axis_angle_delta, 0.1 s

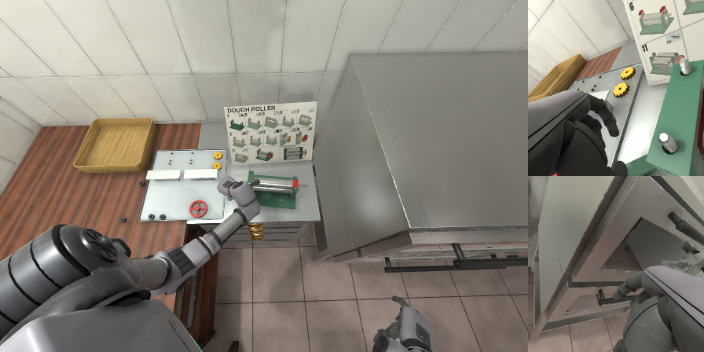R 390 -290 218, 0 0 -100, 100 0 0, 62, tips 15 -6 124, 25 99 125, 5 44 74, -11 40 66, -27 37 59. L 379 401 67, 0 3 -100, -5 -100 -3, 18, tips 16 -24 109, 23 -69 110, 5 -43 75, -11 -40 66, -27 -38 60. Base. Head 43 63. Camera 206 43 939, 33 31 -89, 68 -73 0

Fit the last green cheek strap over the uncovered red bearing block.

right gripper: 6.3; thumb: 0.0 0.0 0.0; index: 0.0 0.0 0.0; middle: 0.0 0.0 0.0; ring: 0.0 0.0 0.0; little: 0.0 0.1 0.0
left position: 0.0 0.0 -0.8; gripper: 1.8; thumb: 0.0 0.0 0.0; index: 0.0 -0.1 0.0; middle: 0.0 0.0 0.0; ring: 0.0 0.0 0.0; little: 0.0 0.0 0.0
base: 0.0 0.0 0.0
